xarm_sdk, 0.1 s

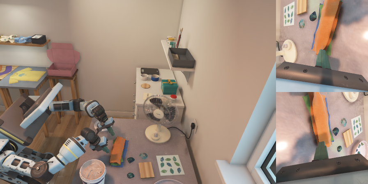R 748 -126 94, 53 16 -83, 85 -1 53, 0. L 762 41 94, 52 -19 -83, -85 2 -53, 0. Base. Camera 917 -1048 1129, 1 86 -52, 100 3 6
right.set_servo_cartesian([748.0, -125.7, 94.2, 147.5, -8.2, 94.7])
right.set_gripper_position(0)
left.set_servo_cartesian([761.8, 40.6, 93.7, -147.6, -8.8, -96.9])
left.set_gripper_position(0)
base.move(0.0, 0.0, 0.0)

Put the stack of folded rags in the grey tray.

right.set_servo_cartesian([779.4, -127.5, 78.1, 146.5, -8.4, 94.8])
right.set_gripper_position(8)
left.set_servo_cartesian([794.4, 38.1, 78.6, -146.5, -8.9, -97.1])
base.move(0.1, -0.1, 0.0)
